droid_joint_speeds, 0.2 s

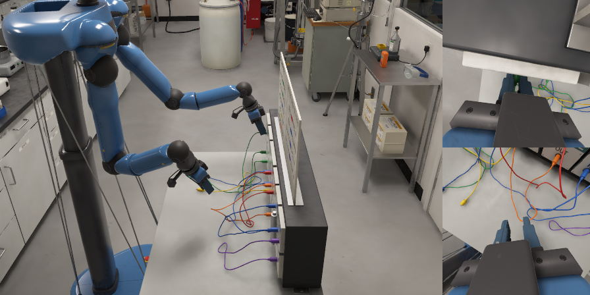R joints 34 -7 126 27 -105 -57, 412 -319 193, 41 26 -88, 55 -84 0, 28. L joints -8 32 72 0 -81 0, 702 131 180, 39 -6 -92, -13 -99 0, 14. Torso joints 809. Base. Camera 365 -1627 1094, 7 87 -49, 100 -9 -3

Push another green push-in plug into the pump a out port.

[-0.75, -0.09, -0.07, -0.01, -0.03, -0.56, 0.71, 0.00, -0.10, 0.26, 0.00, -0.15, 0.00, 0.71, 0.000, 0.000, 0.000, 0.00]
